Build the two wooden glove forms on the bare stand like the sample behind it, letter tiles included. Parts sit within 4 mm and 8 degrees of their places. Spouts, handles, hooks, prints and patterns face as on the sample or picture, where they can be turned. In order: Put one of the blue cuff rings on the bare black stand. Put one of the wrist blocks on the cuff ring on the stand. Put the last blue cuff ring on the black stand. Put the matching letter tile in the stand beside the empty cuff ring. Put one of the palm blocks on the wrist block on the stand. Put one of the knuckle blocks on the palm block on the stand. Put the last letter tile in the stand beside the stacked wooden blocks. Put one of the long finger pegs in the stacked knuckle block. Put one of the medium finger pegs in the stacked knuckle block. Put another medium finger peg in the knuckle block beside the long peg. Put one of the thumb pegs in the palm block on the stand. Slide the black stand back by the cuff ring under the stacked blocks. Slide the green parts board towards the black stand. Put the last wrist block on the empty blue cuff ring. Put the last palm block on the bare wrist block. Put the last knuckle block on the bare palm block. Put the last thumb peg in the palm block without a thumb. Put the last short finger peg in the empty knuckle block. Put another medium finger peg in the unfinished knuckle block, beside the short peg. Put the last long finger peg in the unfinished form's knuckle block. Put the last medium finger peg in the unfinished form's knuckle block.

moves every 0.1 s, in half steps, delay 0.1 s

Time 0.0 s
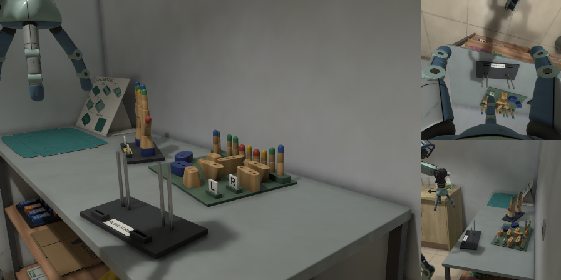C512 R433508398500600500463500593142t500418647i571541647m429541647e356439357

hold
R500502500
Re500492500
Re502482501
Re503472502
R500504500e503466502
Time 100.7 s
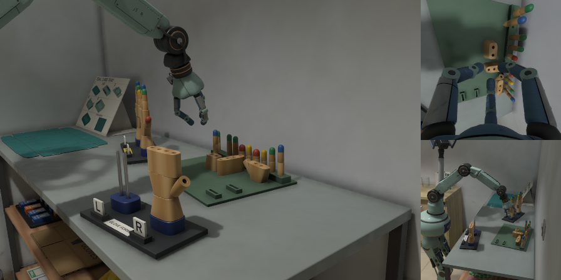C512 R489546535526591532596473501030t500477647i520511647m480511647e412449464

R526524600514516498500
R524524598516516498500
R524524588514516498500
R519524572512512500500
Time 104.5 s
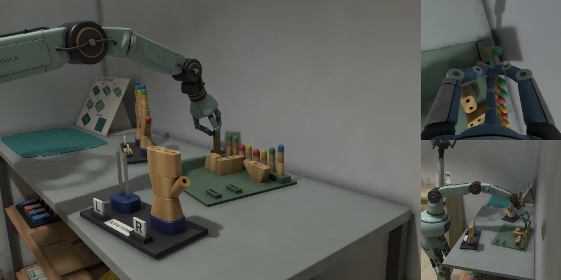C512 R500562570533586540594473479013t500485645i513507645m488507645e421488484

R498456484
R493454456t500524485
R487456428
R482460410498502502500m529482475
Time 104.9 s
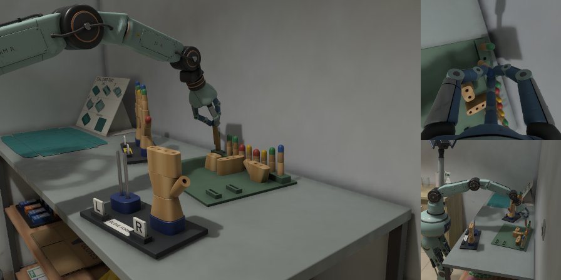C512 R500554568533585540594473479011t500486645i511507644m489507645e419477481

R482466402
R482472400498502502500
R482474400498504504500
R482474400
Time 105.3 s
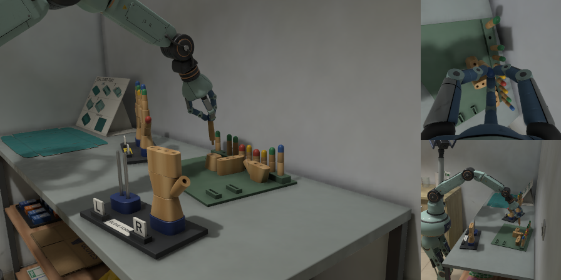C512 R496545545533586539594473478011t500486645i511507644m489507645e415455469

R482472398496502502500
R482472398496502502500
R482472400
R482474400498502502500
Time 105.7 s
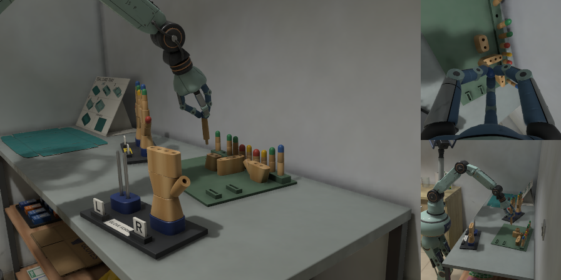C512 R492539523533587537594474477011t500486645i511507644m489507645e409441456

R482474402496502504500
R482474402496502504500
R482474402
R482472400498502502500
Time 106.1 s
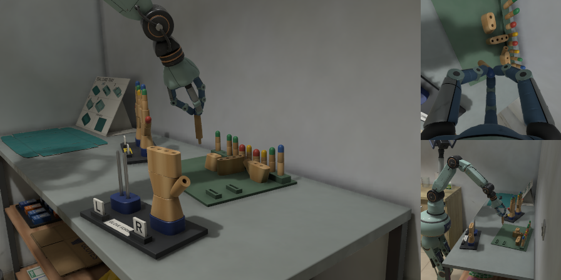C512 R488533501532588536594475476011t500486645i511507644m489507645e402432444

R482472400
R484474400498502502500
R484474402496504502500
R482472400i473484478m528481475
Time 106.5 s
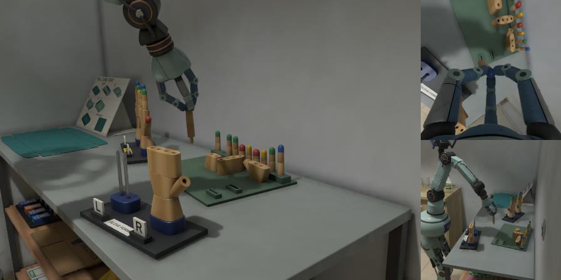C512 R484527479532588535594476475011t500486645i511507644m489507645e394425434

R482472402498502502500
R484474400498502502500
R484474402496502502500
R484472402
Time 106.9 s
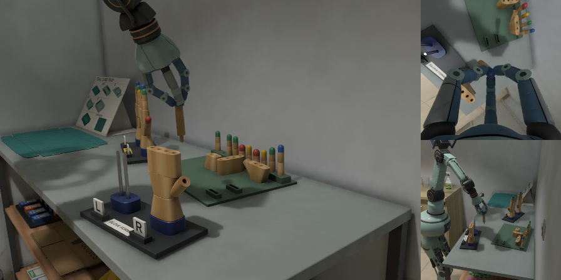C512 R480521457532589533593476473011t500486645i511507644m489506645e386421427

R484474406498502502500
R487482418498502502500
R491490438498502502500
R495502464
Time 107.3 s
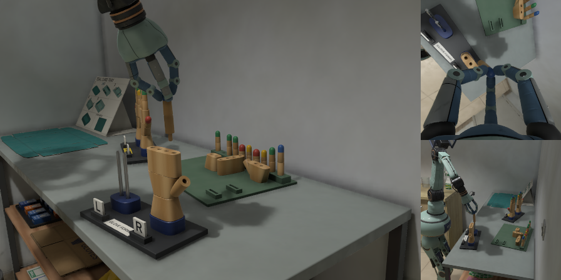C512 R476516437532589532593477472011t500486645i511507644m489506645e380419423

R500512488
hold
hold
hold
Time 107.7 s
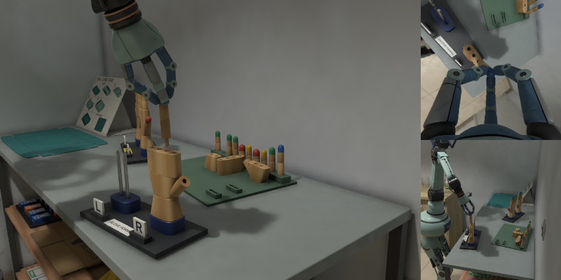C512 R476517432531590532593477472011t500486645i511507644m489506645e380419422

hold
hold
R502506500498500502500
R504512500496500506500
R504514500
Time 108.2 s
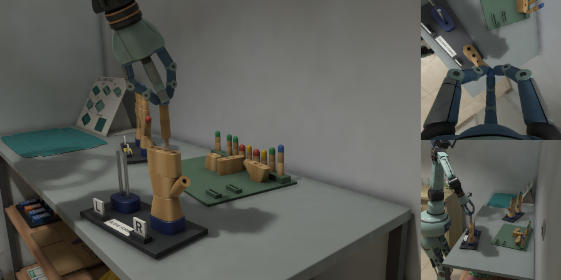C512 R476517432531590531593477472011t500486645i511507644m489506645e380419422

R502514500
R498514500
R498510500
R500510500
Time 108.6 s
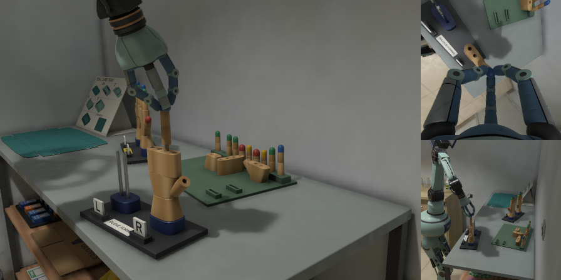C512 R476520432529591530594479472011t500486645i512507644m489506645e383420422

hold
hold
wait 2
R500512500
R500520500
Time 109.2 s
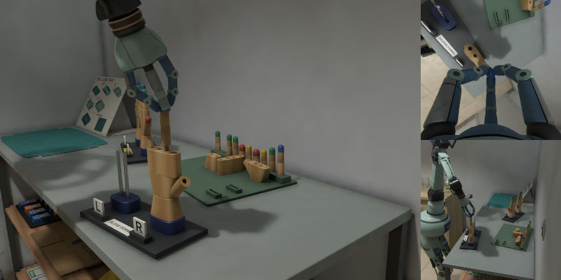C512 R476521432529591530594479472011t500486645i512507644m489506645e383420422

R500524500
R500526500
R500528502
R502526502
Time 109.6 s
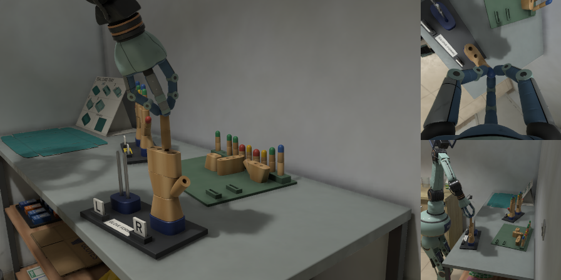C512 R476523432529591530594479472011t500486645i512507644m489507644e384420422

R502522502i473483479m527480476
Ri471483478m528483477
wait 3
R502514500
R502508500
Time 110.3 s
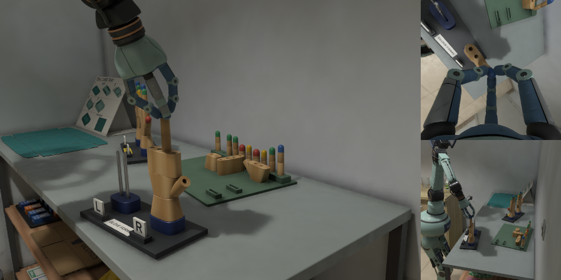C512 R476524432530591530594479472011t500486644i512507644m490508644e385420422

R502504502
R502502502t500518490i477487484m522486483
R500500500t500506497i492495496m508495495
Rt500499500i501500500m500501500
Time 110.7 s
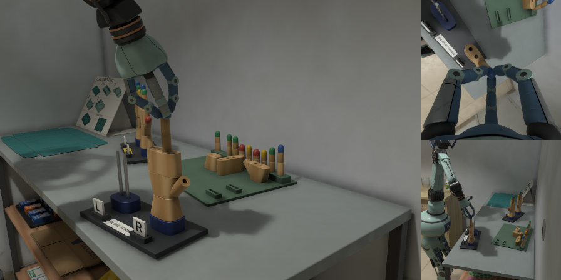C512 R476524432529591530594479472011t500486645i512507644m489507645e385420422

Rt500497500i502502500m498502500
hold
hold
R500498500
R498486498
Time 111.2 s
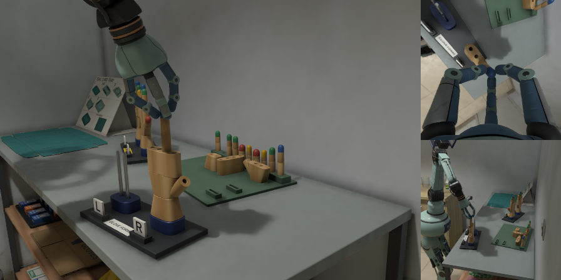C512 R476524432529591530594479472017t500483645i514509644m487509645e384420422

R496468496t500501500
R498454504500502500500t500499501i502500501m497501501
R502454522500504498500t500495501i505502501m494502501
R509478556502506496500i505502502
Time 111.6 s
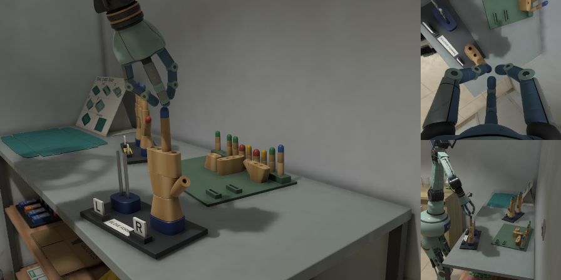C512 R475516433530591529593479471019t500483645i515509645m486510645e381419422

R517508586502508496500t500495501m495502501
R522528600502508496500i503501501
R522534602502508494500
R520536602504510494500
